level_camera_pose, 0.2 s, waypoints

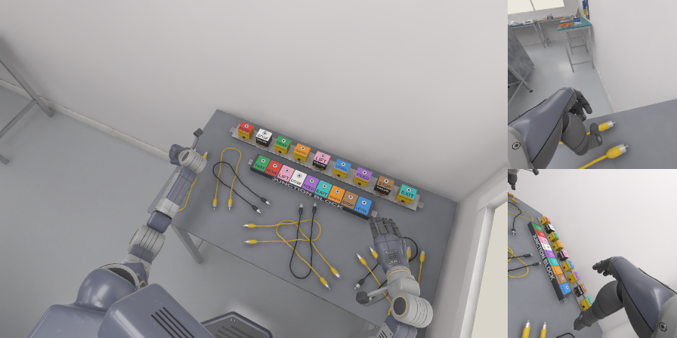R 332 999 307, 15 85 50, -20 -47 86, 96, tips 15 -12 123, 21 106 124, 4 106 125, -13 107 122, -28 104 102. L -302 1184 742, 17 87 47, 94 0 -34, 11, tips 17 -29 106, 17 -65 108, 6 -43 75, -10 -40 66, -21 -39 60. Base. Camera 1236, -3 87 49, 100 3 0
R583750327515585550480453586096t500500500i500500500m500500500r500500500l500500500 L425796435517587547594500466011t500500500i500500500m500500500r500500500l500500500 B500500500

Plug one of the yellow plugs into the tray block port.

L427808442518587546593500464011i500501500r500500499l500500499
